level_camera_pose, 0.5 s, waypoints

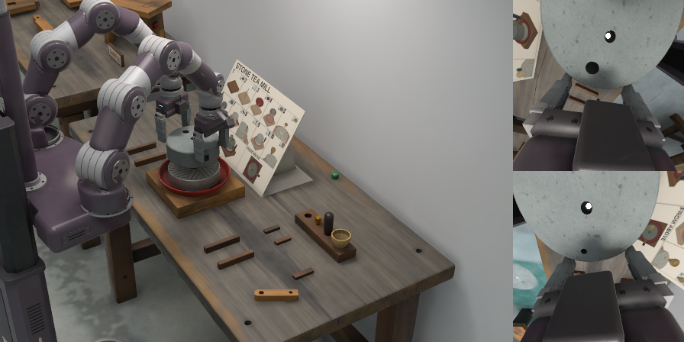R -128 1215 1953, -1 100 1, 64 0 76, 94. L -247 1210 2053, 0 100 -1, -64 0 -77, 94. Base. Camera 1395, 0 55 83, 100 0 0
R468804738499600501564500576094 L438802763500600499436500423094 B500500500

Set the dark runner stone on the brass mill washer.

R467811741497600505565499576094 L440810762504600497435500424094
